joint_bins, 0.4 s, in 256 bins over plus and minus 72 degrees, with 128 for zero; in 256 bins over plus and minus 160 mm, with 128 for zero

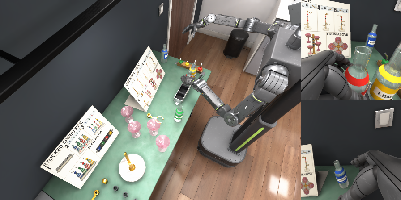R joints 48 47 -45 70 95 -39 23, 664 -266 271, 13 76 -64, 98 -17 0, 81, tips 13 -11 103, 18 88 105, 3 90 105, -10 90 102, -23 85 87. L joints 6 14 -26 97 25 -38 51, 514 24 119, 14 -73 -66, -98 -18 -1, 70, tips 13 2 105, 17 -80 105, 3 -81 106, -10 -79 102, -23 -76 91. Torso joints 880. Base. Camera 303 946 1205, 29 -46 -84, -87 -49 -3

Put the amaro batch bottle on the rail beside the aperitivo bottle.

128 128 128 128 128 128 128 255 128 128 128 128 128 128 128 128 128 128 128 128 128 128 128 126 161 132 140 166 129 115 255 128 130 128 128 124 127 128 126 128 128 123 128 127 123 125 128 128 128 128
